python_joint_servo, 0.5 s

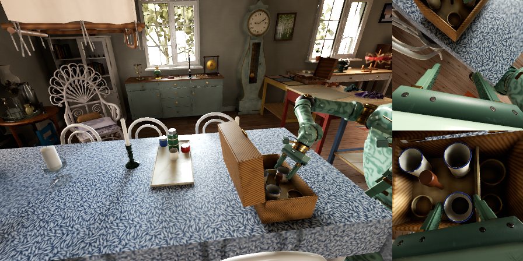R joints 117 23 -104 94 94 -77 87, 641 -56 123, 49 11 -87, 22 -98 0, 66. L joints 124 57 -83 113 142 -104 30, 500 204 255, 16 -30 -94, -88 -47 0, 76. Torso joints 183. Base. Camera 1079 594 683, -6 -90 -44, -100 8 -3
right.servo_j([2.047, 0.393, -1.817, 1.649, 1.635, -1.341, 1.522])
right.gripper.move(0.066)
left.servo_j([2.163, 0.998, -1.446, 1.978, 2.470, -1.815, 0.524])
left.gripper.move(0.076)
torso.move(0.183)
base.move(0.000, 0.000, 0.000)

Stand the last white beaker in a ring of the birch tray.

right.servo_j([2.111, 0.415, -1.793, 1.676, 1.735, -1.400, 1.509])
right.gripper.move(0.074)
